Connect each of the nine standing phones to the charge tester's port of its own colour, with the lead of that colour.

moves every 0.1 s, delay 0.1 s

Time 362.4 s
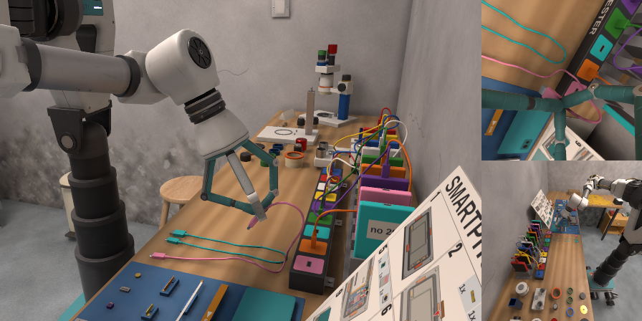C522 R514581377549586489581450470000t500495663i506502668m493502667e411503328

R537507488494500479500e501516502
R532510490495500481500e502515502
R524512492496500485500
R516514495497500490500
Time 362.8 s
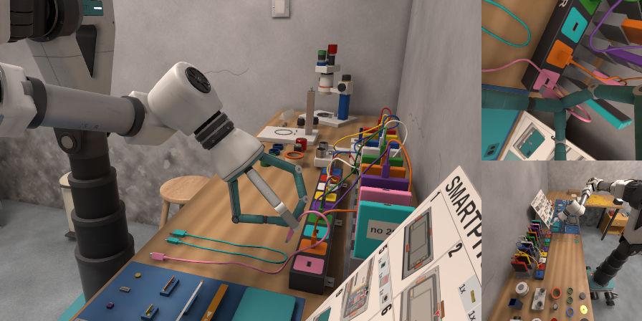C522 R528583372568572483567431473000t500495663i506502668m493502667e412509328

R509511498498500494500
R504508500
hold
R500500501500500499500
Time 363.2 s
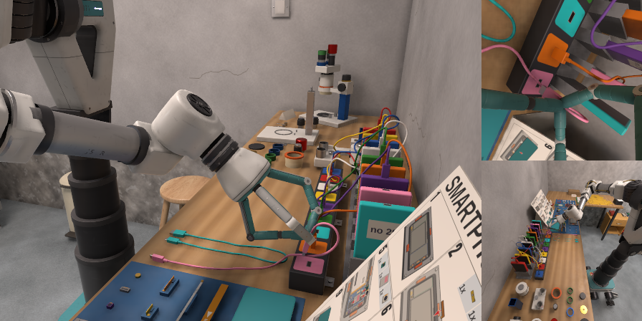C522 R532587371572567482562426475000t500495663i506502668m493502667e413511329

hold
hold
hold
hold
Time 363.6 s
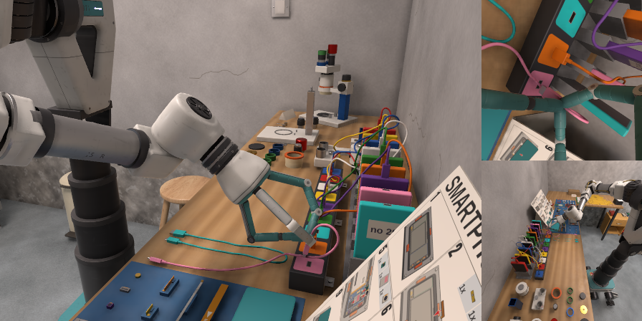C522 R532587371573566482562425475000t500495663i506502668m493502667e413512329

hold
hold
R498498498497501500500
R497497495494502499500
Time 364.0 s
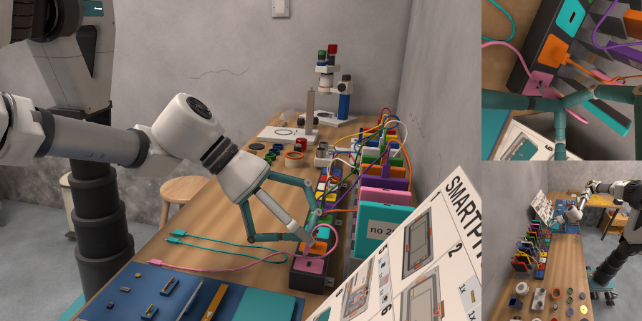C522 R532587371573566482562425475000t500495663i506502668m493502667e413512329

R496497492494502499500
R495498491
R495501491
R495504493
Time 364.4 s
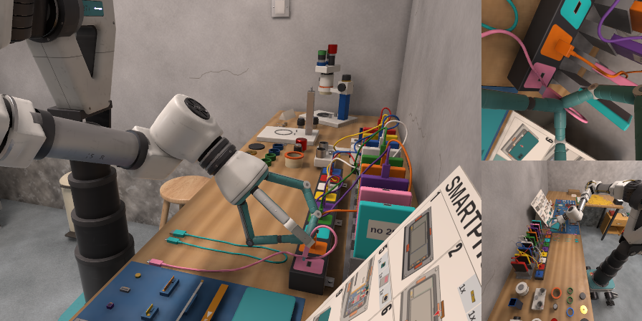C522 R531587368573564477561424478000t500495663i506502668m493502667e412512329

R496505496
R498505498
R499503500
hold
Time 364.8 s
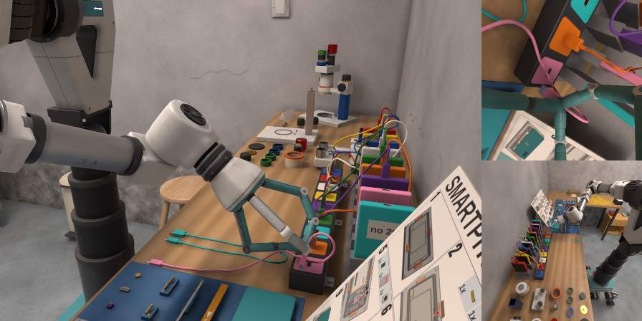C522 R530589366573564477561424478000t500495663i506502668m493502667e411512329

hold
hold
R501500501
R503501501
R506501502
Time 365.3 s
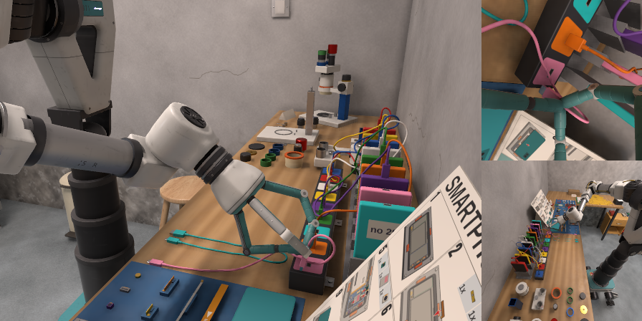C522 R530589366573564477561424478000t500495663i506502668m493502668e411513329

R508500504
R508499506
R507498509
R504498511
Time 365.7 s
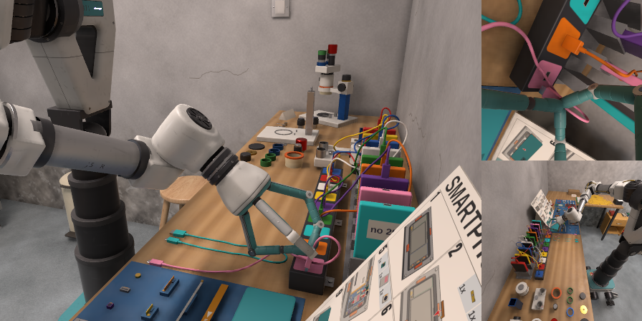C522 R532590367573564477561424478000t500495663i506502668m493502668e414514330

R502498511
R499499510
R498499509
hold
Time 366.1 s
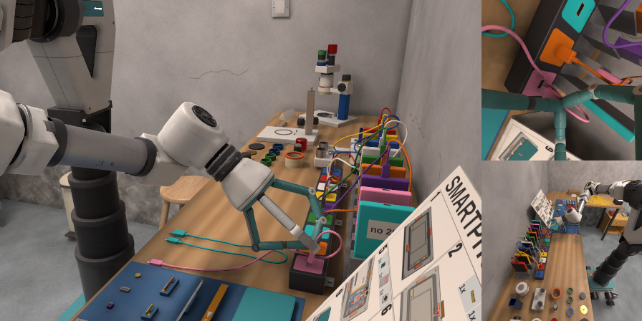C522 R533590370573564477561424478000t500495663i506502668m493502668e416515330

hold
hold
hold
R500500500
R501500499
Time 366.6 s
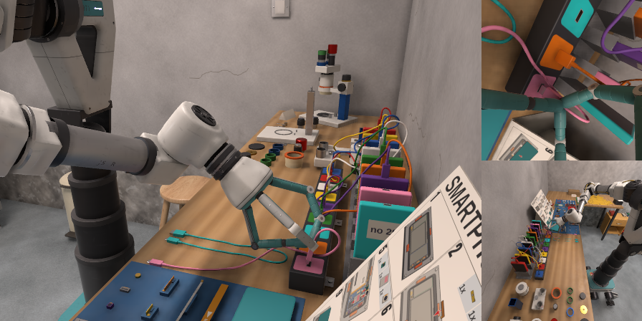C522 R533590371573564477561424478000t500495663i506502668m493502668e416515331

R501501499
R501501500
R499501501
R497500502e499498500
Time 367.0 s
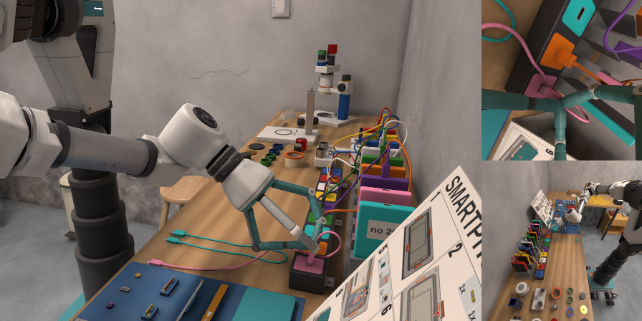C522 R534591370573564477561424478000t500495663i506502668m493502667e417515331

R495500503e498496499
R494500503
R494501503
hold
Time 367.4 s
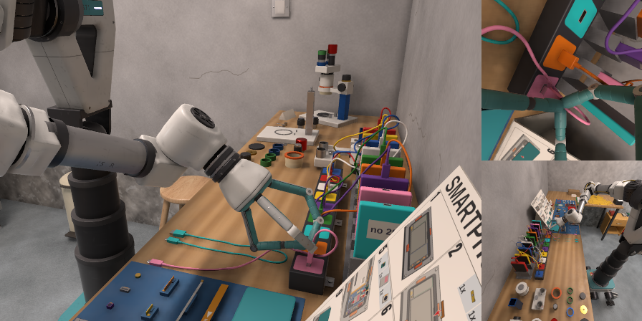C522 R532591371573564477561424478000t500496663i506502668m493502667e416514330

hold
Ri487494492
hold
hold
R499502502t500509495i481491488m518491488
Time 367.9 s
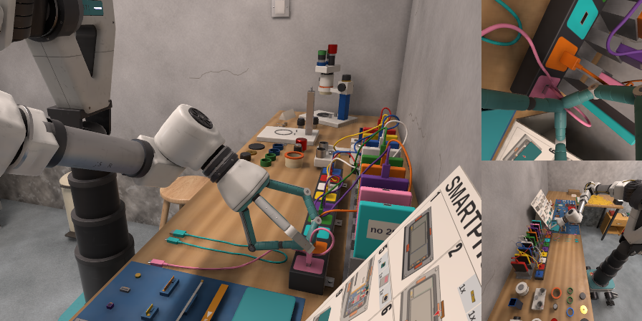C522 R532591371573564477561424478000t500496663i506502667m493502667e416514330

R499505501t500512493i478489485m522489485
R499507501t500512492i477489484m522489484
R499509501i477488484
R499510501t500511493m523488484
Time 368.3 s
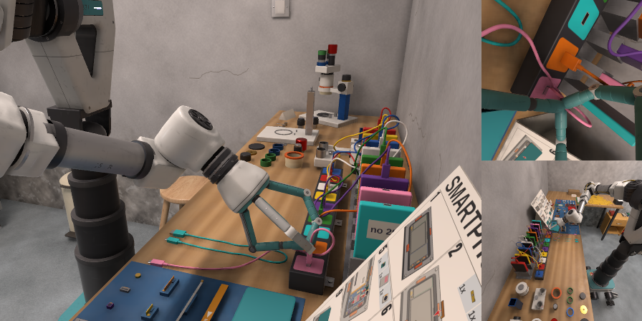C522 R532592371573564477560423478000t500498662i506503667m493503667e416515331

R499510501
R498512501
R499511501
R498511501
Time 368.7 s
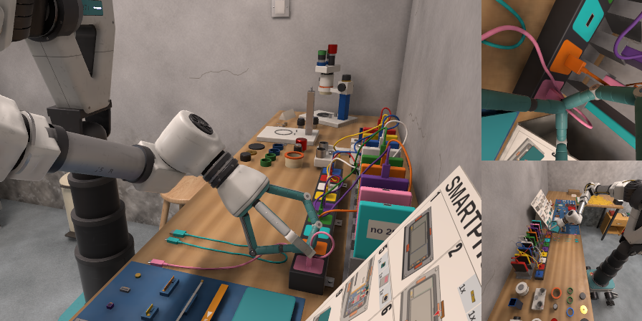C522 R532593371573564477560423478000t500499662i506504667m493504667e417516331

hold
R499510501
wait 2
R499504501t500507496i479487486m520488487
R499499501t500499500i489493493m511493493
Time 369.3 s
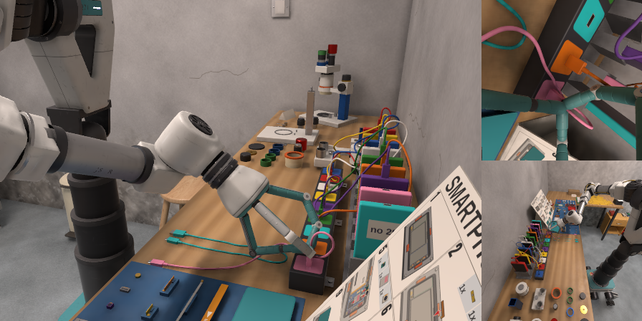C522 R532593371573564477560423478000t500499662i506504667m493504667e416516331

R499498501t500491505i501500499m499500499
Rt500488505i505503500m495503500
Ri506504500m494504500
Ri506504501m495504501
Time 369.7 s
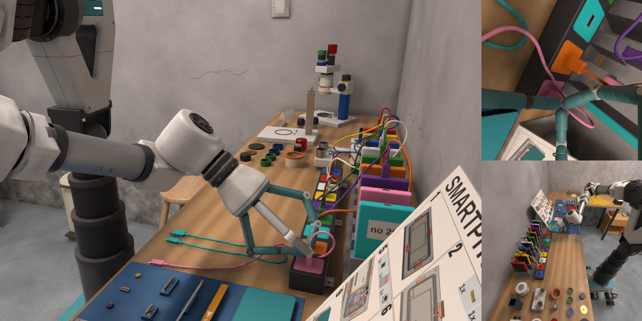C522 R532593371573565477561424478011t500488667i510506667m489506667e416516331

Ri502501501m499501501
hold
Ri499499500m501499500
R498497502t500498501i501501500m499501500
R491489504500500501500
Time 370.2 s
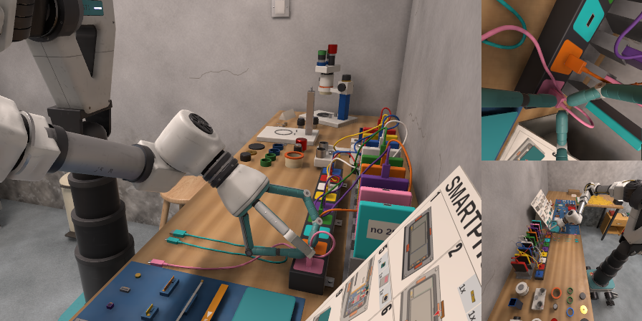C522 R532593371573564477561424478014t500486667i512507668m488507668e416516331

R483480506501500503500
R477473507503500509500
R475472508505500515500
R474476508506499519500
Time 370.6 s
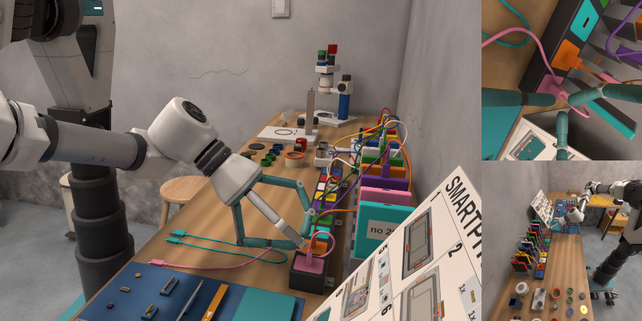C522 R526587372569569478565428476018t500485668i513508668m487508668e412511329

R472483509506499521500t500503500i498498500m502498500e496473495
R471489508506498522500t500505497i495497497m505497497
R470492508506499523500t500502500i498499500m502498500
R470495507506499523500
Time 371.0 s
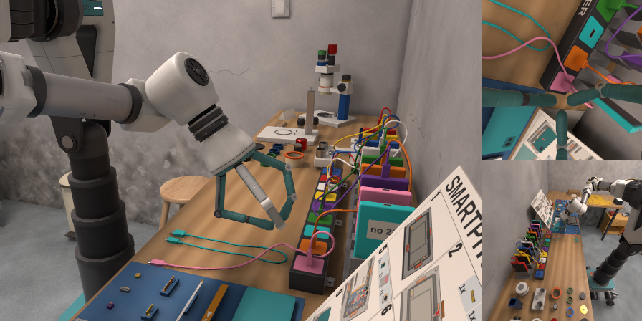C522 R516583375551585485580447473010t500488666i510506667m490506666e412502328

R469496507506499523500t500499501
R468498507506498522500
R467500507506498522500
R465502507506499522500
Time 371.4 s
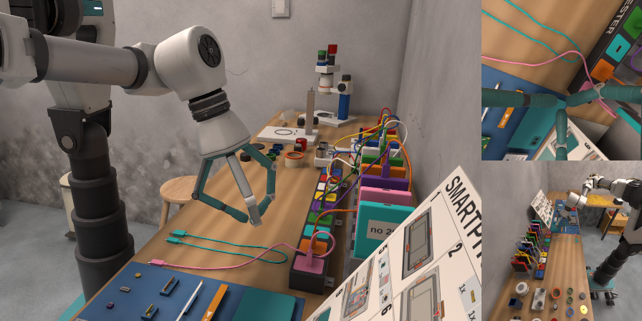C522 R503583377527596492592472472012t500487667i511507668m489506668e413498328

R464505508506499523500
R461508508507499523500
R459511508507498522500e504495501
R455515508506498522500
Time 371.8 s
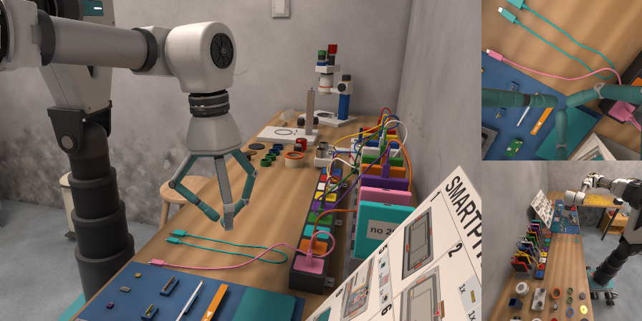C522 R487586380498600501596502472012t500488667i511507668m489506668e415497328

R453518509506498522500
R455520509505499520500
R461520508505499517500
R470519506503499513500
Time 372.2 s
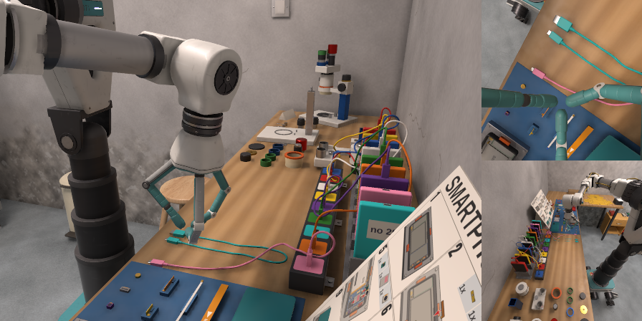C522 R471593383475597507593526475012t500488667i511507668m489506668e416498328

R479517504502500509500
R488513503501500505500
R493508502
hold
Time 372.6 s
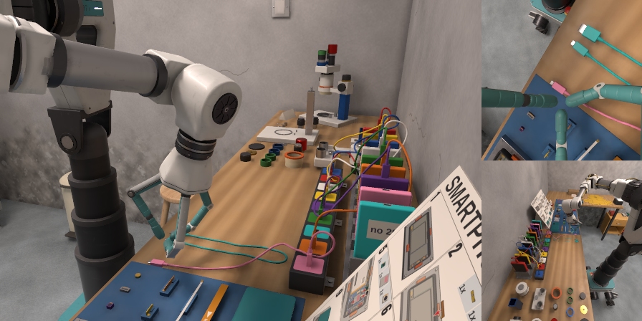C522 R465598384467594509591534476012t500488667i511507668m489506668e417500329

hold
R500500501500500500500
hold
hold
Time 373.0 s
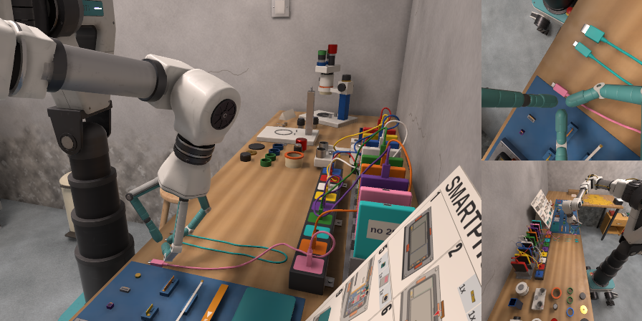C522 R464598384467594509591534476012t500488667i511507668m489506668e417500329

hold
hold
Re495510500
Re492517500
Re489522500
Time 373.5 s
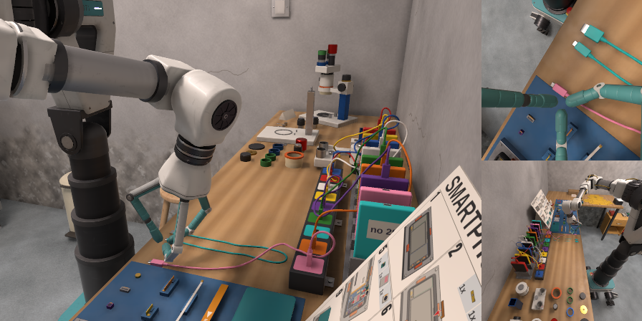C522 R465598384467594509591534476012t500488667i511507668m489506668e416503329

Re490523501
Re489523501
Re490523502
Re492522503
